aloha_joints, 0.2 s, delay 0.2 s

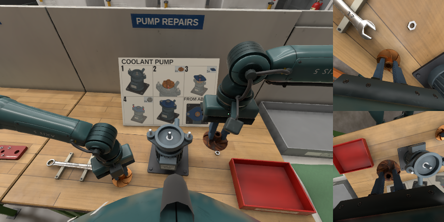R joints 105 41 -100 123 -80 84 -97, 357 -125 201, 0 0 -100, 3 100 0, 22. L joints 92 46 -124 129 -110 65 120, 304 171 27, -1 0 -100, 52 -85 -1, 22. Torso joints 449. Base. Head 3 45. Camera 111 4 530, 71 4 -70, 5 -100 0
[1.599, 0.794, -2.158, 2.258, -1.928, 1.130, 2.086, 0.20, 1.837, 0.714, -1.739, 2.146, -1.392, 1.468, -1.701, 0.20, 0.449, 0.000, 0.000, 0.000, 0.050, 0.780]

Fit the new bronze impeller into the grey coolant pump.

[1.591, 0.791, -2.161, 2.254, -1.939, 1.127, 2.091, 0.00, 1.761, 1.075, -1.864, 2.304, -1.580, 1.424, -1.892, 0.00, 0.452, 0.000, 0.000, 0.000, 0.049, 0.779]
